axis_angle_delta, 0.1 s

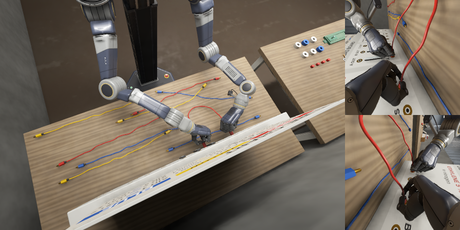R 676 36 68, 77 1 -64, -2 100 0, 0, tips 19 38 104, 19 56 106, 6 45 63, -10 43 56, -22 42 51. L 675 192 68, 77 0 -64, 0 100 0, 0, tips 20 -37 105, 19 -56 106, 7 -45 63, -10 -43 56, -22 -41 51. Base. Camera 685 -216 868, -24 20 -95, 39 92 9

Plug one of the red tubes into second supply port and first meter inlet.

right position: -0.3 0.0 -0.1; rotation: 0.17 0.55 -0.82 0.5; thumb: -0.2 -0.5 0.3; index: -0.1 0.5 0.1; middle: 0.0 0.0 0.4; ring: 0.0 -0.3 0.4; little: 0.1 -0.2 0.5
left position: -0.2 0.0 -0.1; rotation: 0.05 0.79 0.61 0.4; thumb: -0.2 0.4 0.3; index: -0.1 -0.5 0.1; middle: 0.0 0.1 0.6; ring: 0.0 0.4 0.4; little: 0.1 0.1 0.4
base: 0.1 0.0 0.0
